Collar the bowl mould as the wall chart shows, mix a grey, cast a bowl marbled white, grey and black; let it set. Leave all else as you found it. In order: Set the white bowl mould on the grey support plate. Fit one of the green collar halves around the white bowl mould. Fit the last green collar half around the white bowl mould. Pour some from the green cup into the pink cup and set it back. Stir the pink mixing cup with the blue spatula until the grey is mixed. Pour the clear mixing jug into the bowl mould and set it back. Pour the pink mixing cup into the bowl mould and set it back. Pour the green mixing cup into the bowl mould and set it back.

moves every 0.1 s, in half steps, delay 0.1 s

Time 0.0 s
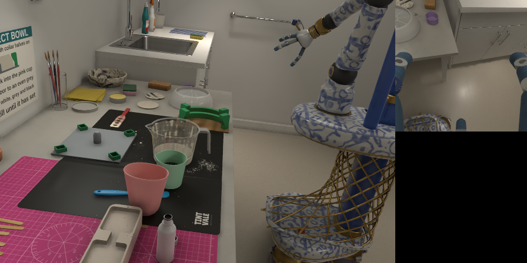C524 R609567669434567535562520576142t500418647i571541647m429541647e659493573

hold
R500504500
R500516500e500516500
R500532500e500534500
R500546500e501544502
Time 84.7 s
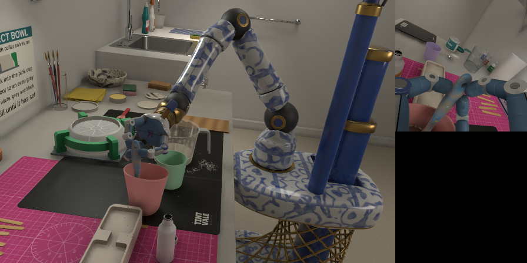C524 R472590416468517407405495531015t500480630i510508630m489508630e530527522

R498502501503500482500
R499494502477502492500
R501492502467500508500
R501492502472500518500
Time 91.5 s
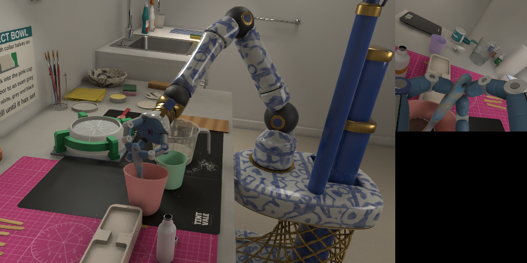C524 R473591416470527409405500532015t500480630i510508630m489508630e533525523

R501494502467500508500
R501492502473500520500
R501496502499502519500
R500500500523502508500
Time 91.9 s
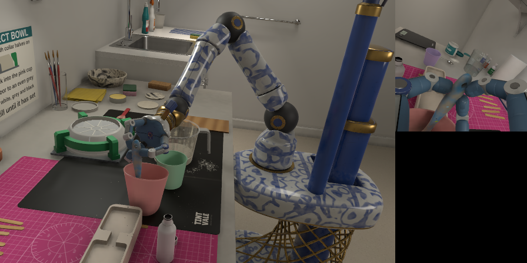C524 R473590416469507405405500531015t500480630i510508630m489508630e527530525

R501506498533500492500e539470491
R500508500527500480500
R497502503501502481500
R498496501478502490500
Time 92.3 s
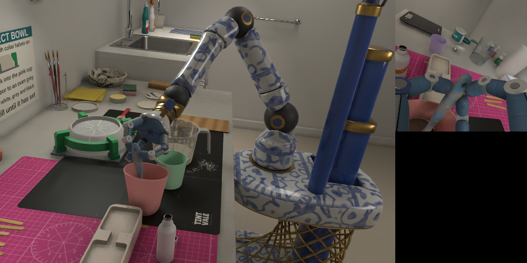C524 R473591416470527409405500532015t500480630i510508630m489508630e533525523

R498496501480500495500
hold
R502498501498500501500
hold
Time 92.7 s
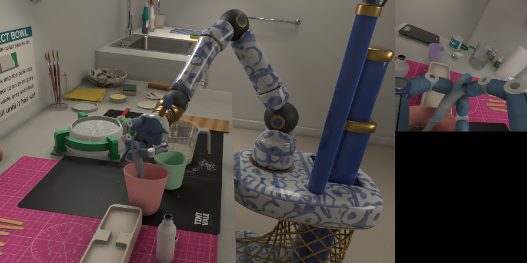C524 R473590416470518406405506532015t500480630i510508630m489508630e530528525

hold
hold
hold
R500498500489500512500
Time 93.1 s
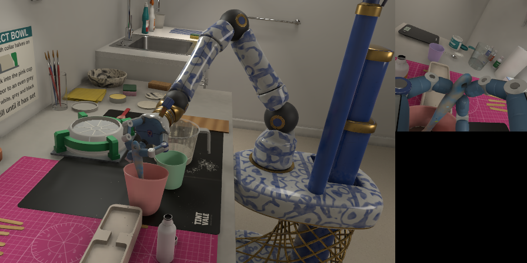C524 R473590416470518406405506532015t500480630i510508630m489508630e530528525

R498496501481500522500
R496498501499500519500
R500502500523500508500
R503504497531500493500
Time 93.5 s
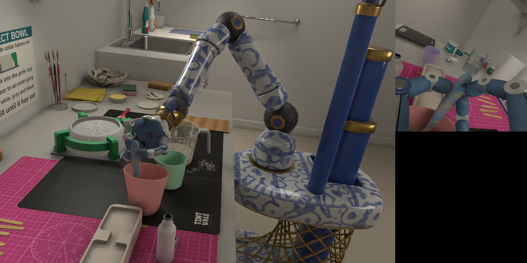C524 R472590416468512406405497531015t500480630i510508630m489508630e527530525

R500508500526502482500e525482499
R499504502503502482500
R499494502477500492500
R500492500467500508500
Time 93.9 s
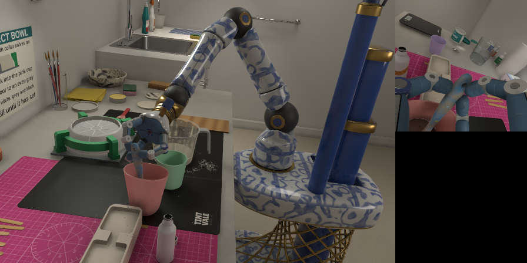C524 R473591416470523408405503532015t500480630i510508630m489508630e532526524

R500492500472500518500
R500498500499502517500
R500502500523502508500
R502504499533500492500
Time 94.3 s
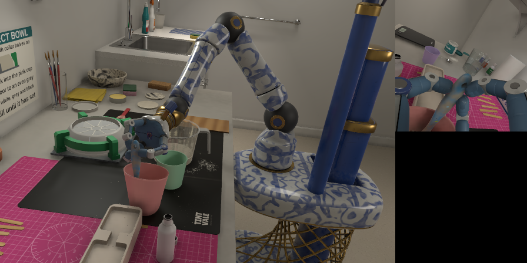C524 R472590416468511406405497532015t500480630i510508630m489508630e527530525

R500508500528500482500
R498504501501500483500
R500494500477500492500
R499492502467500508500e460534520
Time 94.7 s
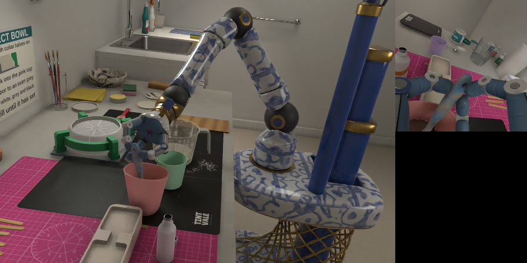C524 R473591416470523407405503531015t500480630i510508630m489508630e532526524

R501492502472502518500
R500498500499502517500
R500500500524500510500
R502504499533500492500
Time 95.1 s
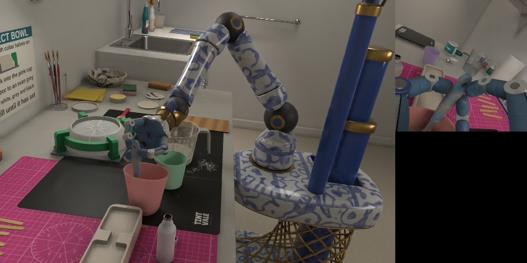C524 R472590416468511406405497532015t500480630i510508630m489508630e527530526

R500508500527502480500
R500504500501502483500
R498496501477500492500
R498492501467500508500e458534520
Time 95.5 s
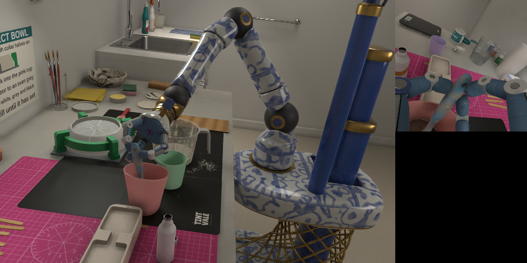C524 R473591416470523408405503532015t500480630i510508630m489508630e532526524

R500492500473500520500
R501498502499500517500
R500502500523500508500
R502504499533500492500
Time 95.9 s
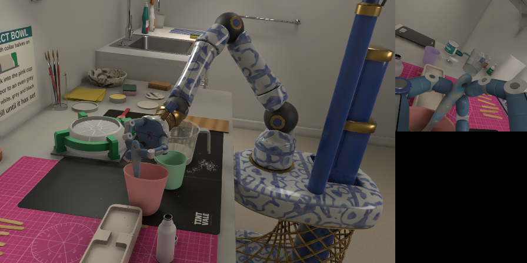C524 R472590416468511406405497531015t500480630i510508630m489508630e526530526

R500508500528502482500
R499504502501502483500
R500494500477500492500
R500492500467500508500
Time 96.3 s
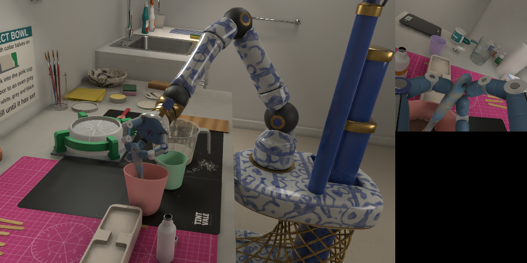C524 R472591416470523408405503532015t500480630i510508630m489508630e532526524

R500492500472500518500
R499498502499502517500e496504499
R500500500523502508500
R502504499533500492500
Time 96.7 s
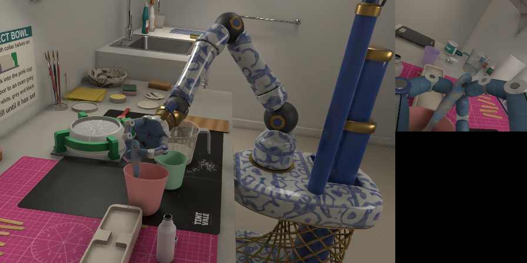C524 R472590416468511406405497532015t500480630i510508630m489508630e527530526

R500508500528500481500
R499504502501500483500
R500496500477500492500
R500494500467500508500
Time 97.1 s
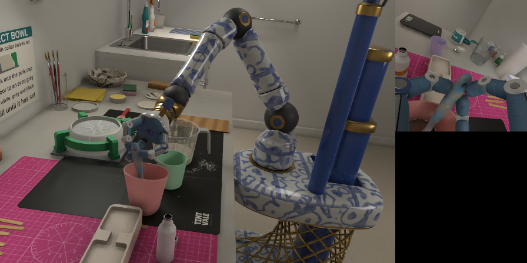C524 R473591416470523407405503531015t500480630i510508630m489508630e531526525

R500492500473502520500
R500496500499502517500
R500500500523500508500
R502504499533500492500e537470491
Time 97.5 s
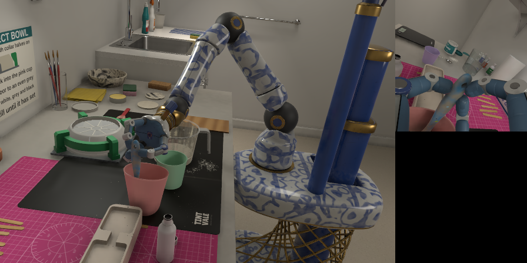C524 R472590416468512406405497532015t500480630i510508630m489508630e527530526

R500508500526500482500
R499504502503502482500
R499496502477500492500
R500492500467500508500
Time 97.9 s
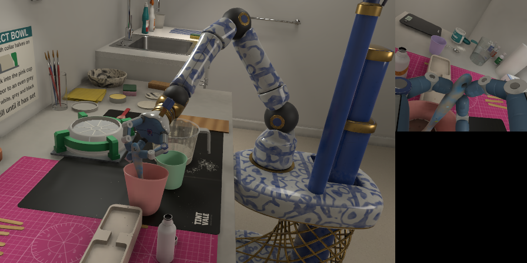C524 R473591416470524408405503532015t500480630i510508630m489508630e531527525

R498492501472500518500
R500498500499502517500
R501502502523502508500
R504504499533500492500
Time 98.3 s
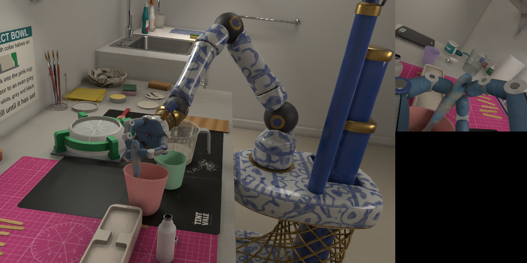C524 R472590416468511406405497532015t500480630i510508630m489508630e526530526

R500508500528500482500
R496504501503500482500
R500494500477500492500e471526521
R501492502466500506500
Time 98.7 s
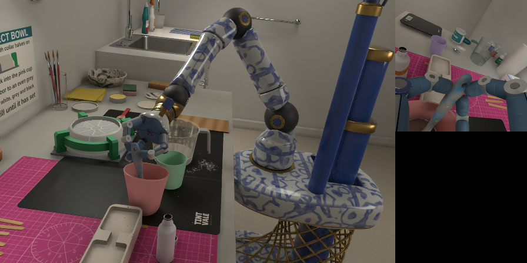C524 R472591416470524408405503531015t500480630i510508630m489508630e531526525

R501492502472502518500
R500498500497502520500
R500500500522502510500
R501500502522500504500
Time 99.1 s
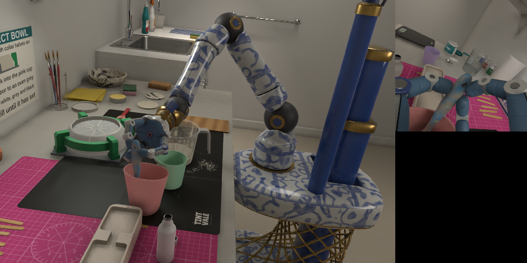C524 R472590416468511406405496532015t500480630i510508630m489508630e526531527

hold
hold
hold
hold
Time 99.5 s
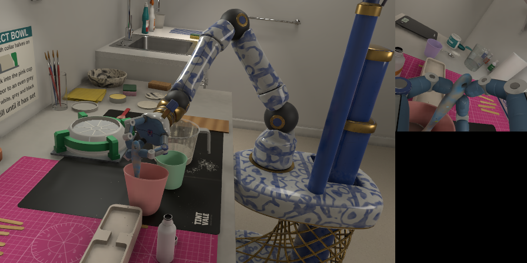C524 R472590416468517407405493531015t500480630i510508630m489508630e530527525

hold
hold
hold
R499504498511500488500
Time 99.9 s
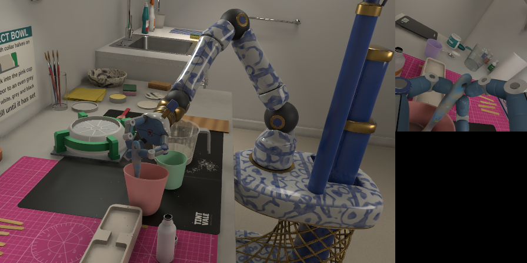C524 R472590416468517407405493531015t500480630i510508630m489508630e530527525

R499508498519502478500
R500502500501502481500
R501496502477500492500
R501494502467500508500
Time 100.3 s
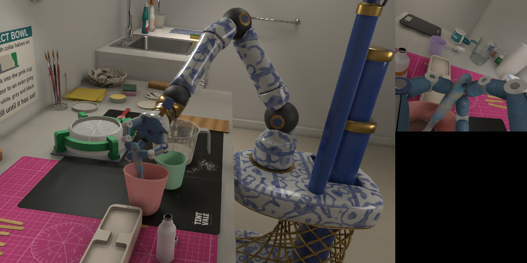C524 R473591416470523408405503532015t500480630i510508630m489508630e531527525

R500492500473500520500e463532511
R500496500499500519500e496504499
R500502500523500508500
R502504499533500492500
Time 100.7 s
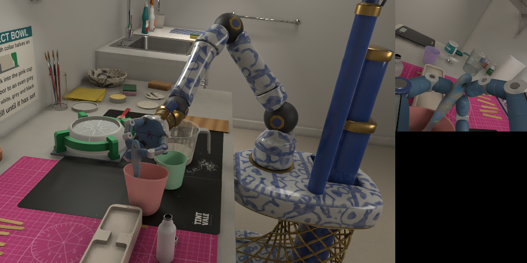C524 R472590416468511406405496531015t500480630i510508630m489508630e526531527

R500508500528502482500
R498504501501502483500
R500496500477500492500
R501492502467500508500
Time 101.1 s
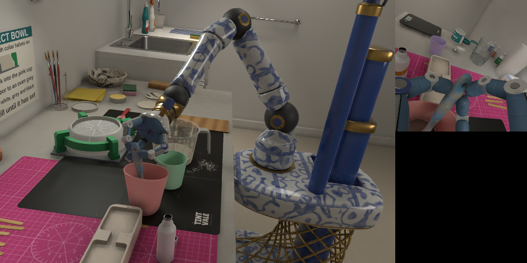C524 R473591416470523408405502532015t500480630i510508630m489508630e531527526

R501492502472500518500
R498498501499502517500e496504499
R500502500523502508500
R502504499533500492500
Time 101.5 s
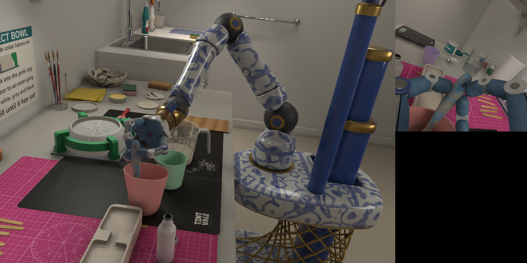C524 R472590416468511406405497532015t500480630i510508630m489508630e526531527

R499508498528500482500
R498504501501500483500
R501494502477500492500
R501492502467500508500
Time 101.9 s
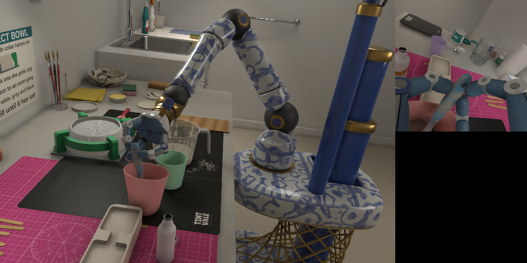C524 R473591416470523407405503531015t500480630i510508630m489508630e531527526

R500492500472502518500
R500498500499502517500
R500502500523500508500
R502504499533500492500e537470491
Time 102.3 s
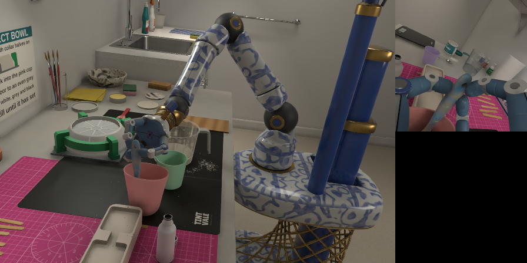C524 R472590416468511406405497532015t500480630i510508630m489508630e526531527

R500508500528500482500
R499504502503502482500
R499496502478502490500
R500494500478500496500
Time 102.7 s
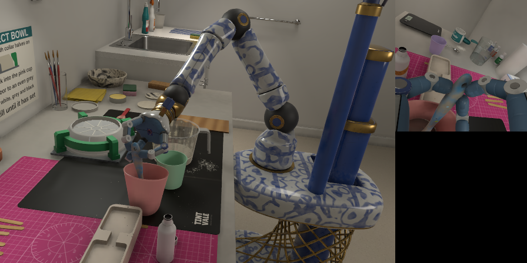C524 R473591416470524408405503532015t500480630i510508630m489508630e531527527

hold
R500500500
hold
hold
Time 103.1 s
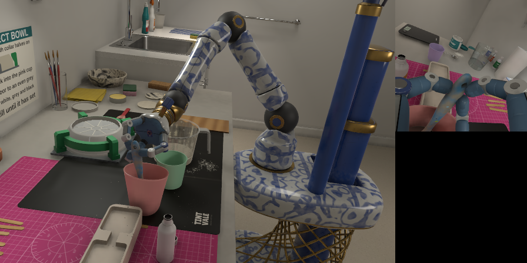C524 R472590416470517406405506531015t500480630i510508630m489508630e528530528

hold
hold
hold
hold
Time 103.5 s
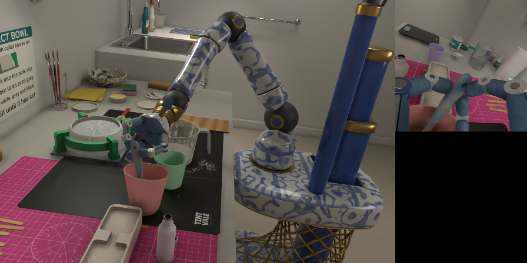C524 R472590416470517406405506531015t500480630i510508630m489508630e528530528

hold
R500480500501500502500
R500460500502500506500
R502450499502500508500
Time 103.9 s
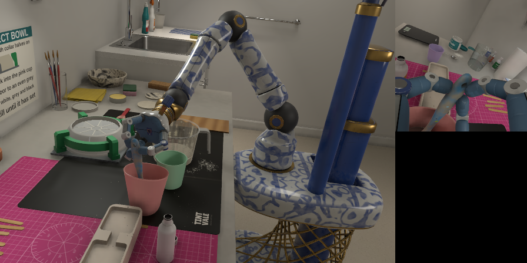C524 R472588416470517406405505531015t500480630i510508630m489508630e529529528

R500450500502500508500
R500458500e527482500
R500466500501500502500e520488503
R500470500t500511495i496488492m501487493e517490501
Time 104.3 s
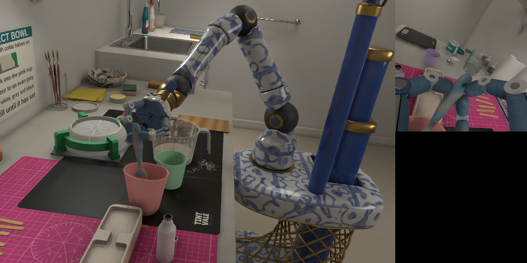C524 R473579416469518407405500531015t500480630i510508630m489508630e536524527

R500470500e518490499
R500468500e518490499
R499466502e520490498
R501448502e532484495
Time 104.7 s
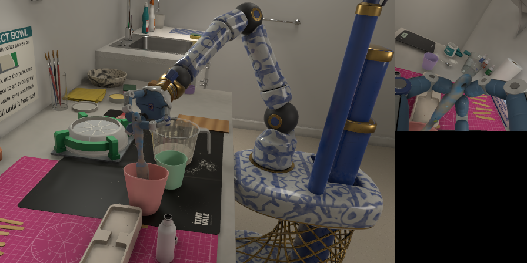C524 R472572416469518407405500531016t500479630i510507630m489508630e540522527

R499432502500504500500e545476489
R488440510509514489500e563468471
R476464517520526475500
R467498524528536467500
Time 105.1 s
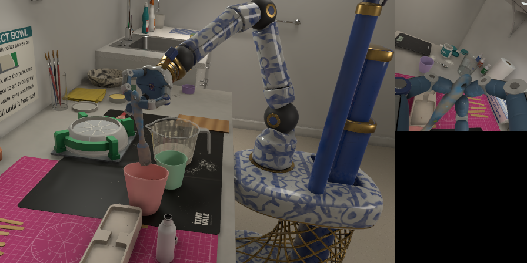C524 R471561418464524410407504537016t500479630i510507630m489508630e549517524

R462524528531542462500
R462532528529542463500
R464532525527540465500
R462534526531542464500e486506450
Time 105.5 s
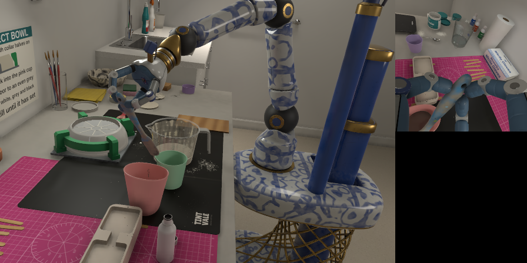C524 R463566424452552430424515563016t500479630i510507630m489508630e559513512

R460538526534544461500
R458540529534546461500
R454544534534546461500
R455552532536546460500
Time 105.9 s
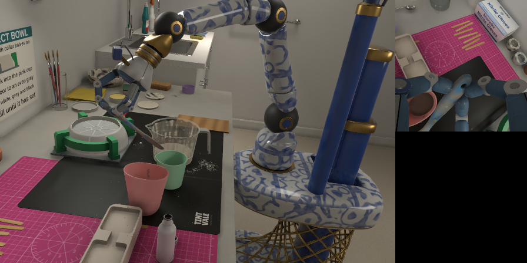C524 R454574430453578460451515586016t500479630i510507629m489508630e552516503

R458562527536544458500
R466582520532536460500
R477602515525522464500
R490612507516510470500
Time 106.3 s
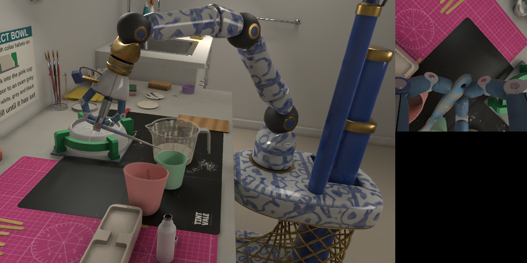C524 R446588437471595491480503598016t500479630i510507629m489508630e533527491

R501614502509502474500
R508610498505498480500
R512602497503498482500
R515590496503498482500
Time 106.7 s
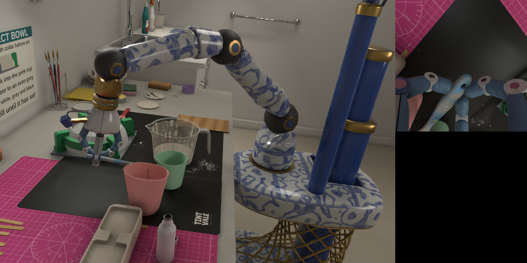C524 R447611437487599498481500598016t500479630i510507629m489508630e522538485

R517580493503498482500
R517564493502500487500
R513550496
R508538500501500496500
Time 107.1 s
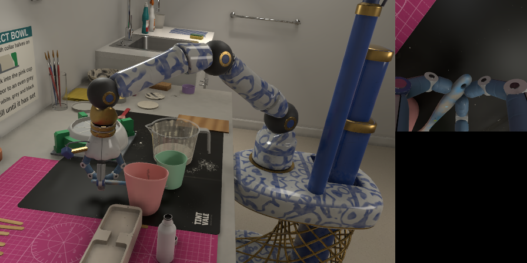C524 R450627436498600500481500598016t500479630i510507629m489508630e516546482

R502528501
R500520500t500512495i497488494
hold
hold
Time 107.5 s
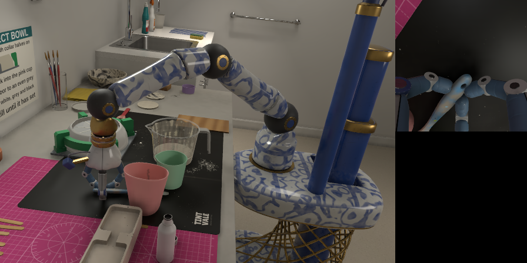C524 R451633436499600500481500598016t500479630i510507630m489508630e515548481

hold
hold
hold
Rt500511496i497490495m502490495
